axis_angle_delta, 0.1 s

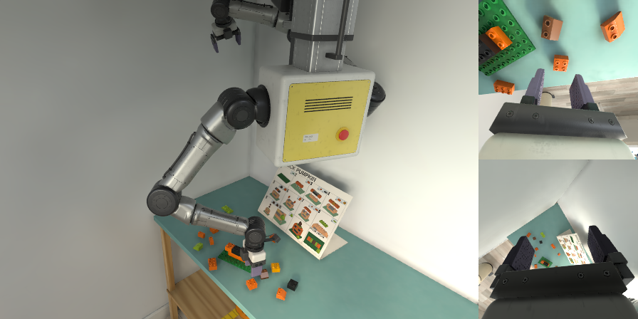R 548 118 806, 45 -27 -85, -2 -95 30, 94. L -43 186 89, 0 0 -100, -100 -5 0, 46. Base. Camera -818 513 947, 85 -29 -44, -31 -95 2

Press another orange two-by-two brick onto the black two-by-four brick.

right position: 0.0 0.0 0.0; rotation: -0.09 -0.99 -0.10 0.1
left position: -0.6 -0.1 -2.6; rotation: 0.00 0.00 1.00 3.5
base: 0.0 0.0 0.0
